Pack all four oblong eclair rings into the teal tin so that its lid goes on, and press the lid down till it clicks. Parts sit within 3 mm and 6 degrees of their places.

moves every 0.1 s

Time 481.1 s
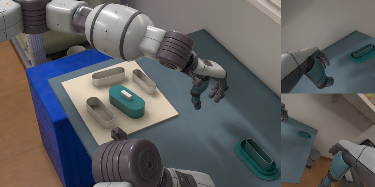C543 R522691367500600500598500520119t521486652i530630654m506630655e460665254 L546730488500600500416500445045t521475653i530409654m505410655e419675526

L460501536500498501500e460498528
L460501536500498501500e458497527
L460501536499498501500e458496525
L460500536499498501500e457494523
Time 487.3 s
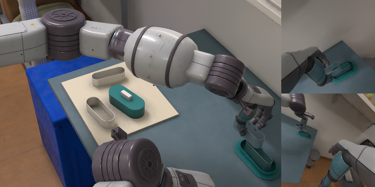C543 R523691366500600500598500520119t521486652i530630654m506630655e460665254 L578730457498600500413498450025t522465653i529420654m506420654e449674491

L521513481
L513514488
L506511495e503502492
L502506499500501499500
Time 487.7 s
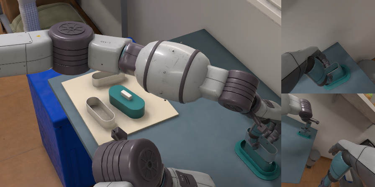C543 R523691366500600500598500520119t521486652i530630654m506630655e460665254 L584735451498600500413498451025t522465653i529420654m506420654e454676481

hold
hold
hold
L500501500501500500500
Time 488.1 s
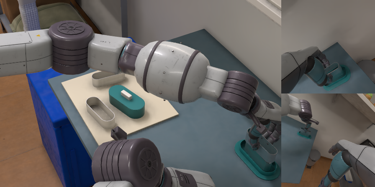C543 R522691367500600500598500520119t521486652i530630654m506630655e460665254 L584736451499600500413499451025t522465653i529420654m506420654e454676482

L500504500501501499500
L500508500
L500512501
L500513500
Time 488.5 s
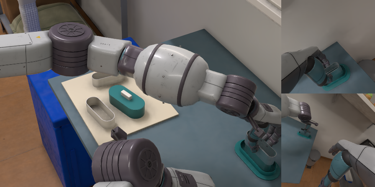C543 R522691367500600500598500520119t521486652i530630654m506630655e460665254 L585739451500600501412500452025t522465653i529420654m506420654e453678482

L500513500t500489498i501507499
L500513500
L500513500
L500509500
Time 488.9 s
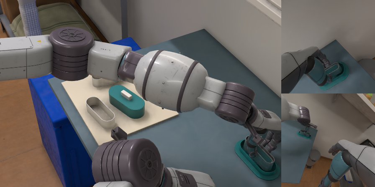C543 R523691367500600500598500520119t521486652i530630654m506630655e460665254 L585745451499600501412500452025t522465653i530420655m506420654e453681481

L500505500
hold
hold
hold
L500502500t500492498i499504499m500504499
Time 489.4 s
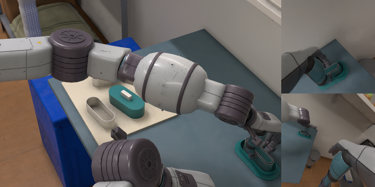C543 R522691367500600500598500520119t521486652i530630654m506630655e460665254 L584746451500600501412500452025t521465653i531420655m506420654e453682480

Lt500497500i500502500m500501500
Lt500501500i500499500m500499500
hold
Lt500501500i500499500m500499500
L500499501i500498500m500499500
L500492501500501501500t500503500i500496500m500497500
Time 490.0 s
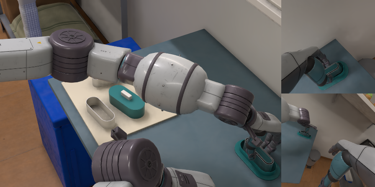C543 R522691367500600500598500520119t521486652i530630654m506630655e460665254 L584747451500600501412500452028t521468654i530419655m506418654e453682481

L498483502500502501500t500507500i500491500m500493500
L494473504500504500500t500509500i500490500m500490500e494485517
L487469509500507500500t500509500i500490500m500490500e488484528
L476471517500511500500e478489542
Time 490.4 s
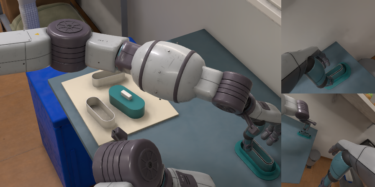C543 R523691366500600500598500520119t521486652i530630654m506630655e460665254 L582737453499600501409500458047t521476654i530408655m506408654e451677488

L466478525500515500500e470493552
L460488531499517501500e462498555
L458496532499518501500i499500500e457501553
L457500531499518501500e455501549
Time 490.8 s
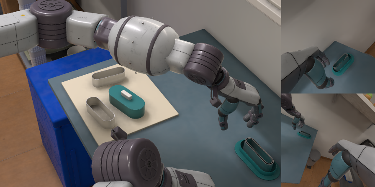C543 R522691367500600500598500520119t521486652i530630654m506630655e460665254 L565730465500600502402501481053t521479654i530405655m506405654e435675511

L457500531499518501500
L457499531499518501500
L457501531498518501500
L457501532498519501500
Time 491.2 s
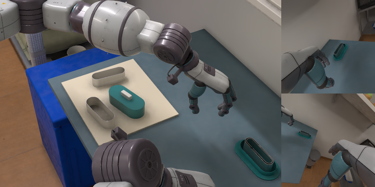C543 R522691366500600500598500520119t521486652i530630654m506630655e460665254 L547730479501600502400501508053t521479654i529405655m506405654e416676528

L457500532499519501500e456496529
L456500531499518501500e456495526
L456500531499518501500e458497522
L457501532499518502500e459497519
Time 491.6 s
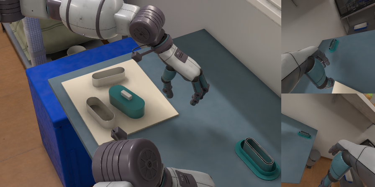C543 R522691367500600500598500520119t521486652i530630654m506630655e460665254 L530730491501600501405501531053t521479654i529405655m506405654e396675540

L457501532499518502500
L457501532499518501500
L457500531499519501500
L457501531499519502500
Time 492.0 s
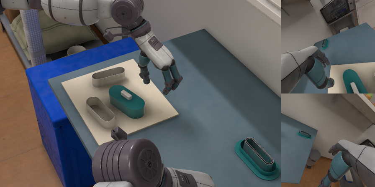C543 R523691367500600500598500520119t521486652i530630654m506630655e460665254 L512730504501600501417501556053t521479654i529405655m506405654e379674546

L458501531499518502500
L458501531499518501500
L457500532499518501500e473492506
L457501532500518502500
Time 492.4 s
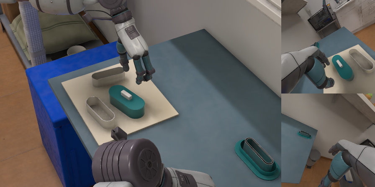C543 R523691367500600500598500520119t521486652i530630654m506630655e460665254 L493730518501600500436501576053t521479654i529405655m506405654e366672550

L459502531500517502500
L463506526500515502500
L470507522500512501500
L479508516499508501500
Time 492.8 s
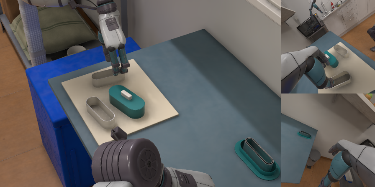C543 R522691367500600500598500520119t521486652i530630654m506630655e460665254 L475732531501600500457500590053t521479654i529405655m506405654e356670551

L486509511499505502500
L493506505
L498502502
hold
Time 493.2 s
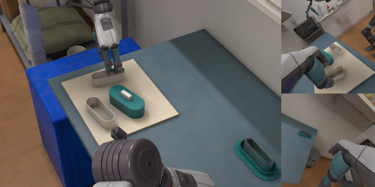C543 R522691367500600500598500520119t521486652i530630654m506630655e460665254 L471734534500600499461501592053t521479654i529405655m506405654e355670551

hold
L500509500
L500518500
L500521500
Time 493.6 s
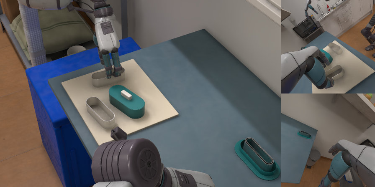C543 R522691367500600500598500520119t521486652i530630654m506630655e460665254 L471739534499600499461500592053t521479654i529405655m506405654e355671551

L501519500
L500517499
L500512500
L500506500501500499500
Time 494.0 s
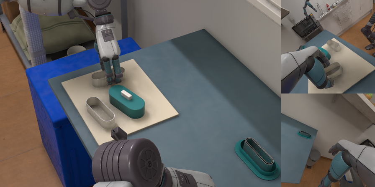C543 R522691367500600500598500520119t521486652i530630654m506630655e460665254 L471745534499600500461500592053t521479654i529405655m506405654e356673551

hold
hold
hold
Lt500495500i500504500m500504500
Lt500494500i500505500m500505500
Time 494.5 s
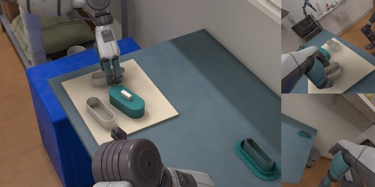C543 R522691367500600500598500520119t521486652i530630654m506630655e460665254 L471746534500600500461500592053t521479654i529405655m506405654e356673551

Lt500494500i500505500m500505500
Lt500494499i500505500m500505500
Lt500495499i500505500m500505500
Lt500495500i500505500m500505500
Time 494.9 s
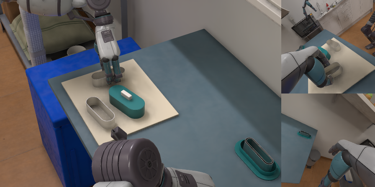C543 R522691367500600500598500520119t521486652i530630654m506630655e460665254 L471746534500600500461500592038t521471653i529413655m506413654e356673551

Lt500501500i500505500m500505500
Lt500502500i500505500m500501500
Lt500497499i500502499m500501499
Lt501490498i500503499m500501499
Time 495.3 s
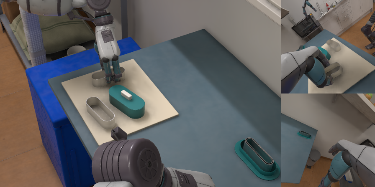C543 R522691367500600500598500520119t521486652i530630654m506630655e460665254 L471746534500600500461500592035t521472653i529417655m506416654e356673551

Lt501485497i500505498m500503499
Lt501488498
L500495500i500507498m500504499
L500487500
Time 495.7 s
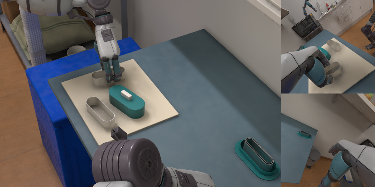C543 R522691367500600500598500520119t521486652i530630654m506630655e460665254 L471745534500600500461500592033t522469653i529416654m506415654e356673551

L502477498500498500500e498492501
L506469495500495500500i500507499e498490501
L516467489500491500500e504491501
L528472480500487500500e512498499
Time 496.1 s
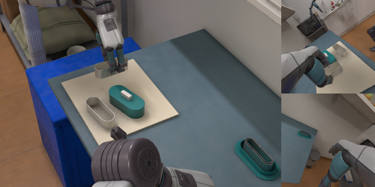C543 R522691367500600500598500520119t521486652i530630654m506630655e460665254 L476732531500600500452499588033t522469653i530416655m506416654e356669551

L537482473500484500500e519503498
L542492470500482500500e523503497
L544499468500482500500
L544499468500482499500
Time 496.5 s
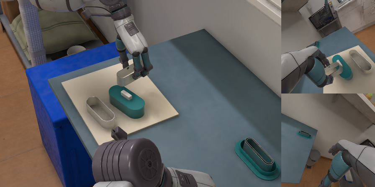C543 R523691367500600500598500520119t521486652i530630654m506630655e460665254 L494728517498600500431499572033t522469653i530416655m506416654e366671550

L543501468500482498500
L543501468500481498500
L544500468500481499500e533501491
L544500468501482499500
